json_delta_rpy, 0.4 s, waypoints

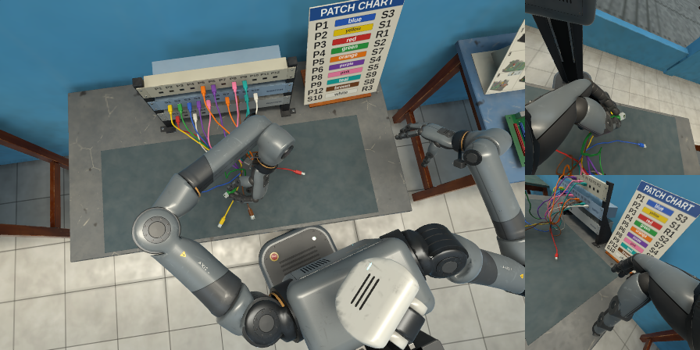R 310 -420 223, -7 29 -95, 98 18 -2, 96, tips 17 -13 122, 29 106 123, 6 107 125, -18 107 121. L 402 162 301, 31 73 -60, 86 5 50, 4, tips 17 -36 124, 24 -57 125, 6 -58 125, -14 -42 56. Base. Camera 231 142 1196, 20 -8 -98, -40 -92 0

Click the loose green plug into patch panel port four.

{"right": {"position": {"x": 0.5, "y": 0.6, "z": 0.5}, "rotation": {"roll": -0.2, "pitch": -0.2, "yaw": 0.0}, "thumb": {"thumb_x": -0.1, "thumb_y": 0.1, "thumb_z": 0.0}, "index": {"index_x": 0.0, "index_y": -0.1, "index_z": 0.0}, "middle": {"middle_x": 0.0, "middle_y": -0.1, "middle_z": 0.0}, "ring": {"ring_x": 0.0, "ring_y": -0.2, "ring_z": 0.1}}, "left": {"position": {"x": 46.7, "y": 23.0, "z": 20.2}, "rotation": {"roll": 3.6, "pitch": -8.2, "yaw": -24.0}, "grip": 0.00, "thumb": {"thumb_x": 1.9, "thumb_y": -16.9, "thumb_z": -5.9}, "index": {"index_x": -1.0, "index_y": 8.4, "index_z": -2.7}, "middle": {"middle_x": 0.0, "middle_y": 9.2, "middle_z": -4.7}, "ring": {"ring_x": 0.2, "ring_y": 0.8, "ring_z": 0.5}}}
